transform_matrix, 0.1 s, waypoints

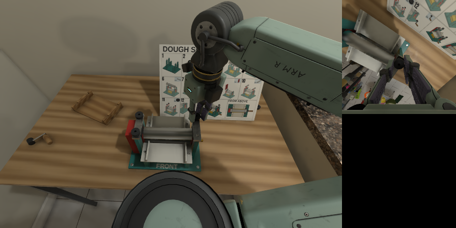R 510 -70 983, 0 0 -100, 52 -86 0, 23. Base. Head 2 52. Camera 231 2 1340, 62 2 -79, 3 -100 0
matrix: 0.855 0.518 -0.003 0.510 0.518 -0.855 0.003 -0.070 -0.001 -0.004 -1.000 0.983; gripper: 0.023
base: 0.000 0.000 0.000
head: 0.027 0.907

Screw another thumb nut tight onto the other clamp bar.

matrix: 0.998 0.065 -0.001 0.510 0.065 -0.998 0.004 -0.069 -0.001 -0.004 -1.000 0.983; gripper: 0.019
base: 0.000 0.001 -0.001
